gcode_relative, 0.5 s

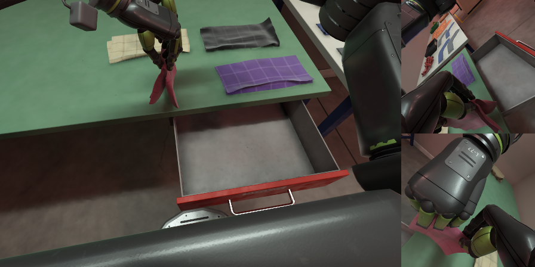R 547 12 996, 2 1 -100, -3 100 1, 0, tips 18 31 124, 20 47 124, 5 46 125, -12 47 121, -28 49 109. L 448 6 996, 6 0 -100, -3 100 0, 0, tips 14 -37 125, 22 -52 126, 4 -51 127, -13 -47 121, -28 -49 109. Base. Head -10 60. Camera 90 -11 1292, 49 -8 -87, -17 -99 0

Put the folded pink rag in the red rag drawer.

T1 G91 G1 X-65.8 Y-33.0 Z0.1 A0.0 B-0.5 C-0.9 S0.0
T2 G91 G1 X-64.5 Y-30.3 Z-0.3 A0.2 B0.0 C-1.2 S0.0
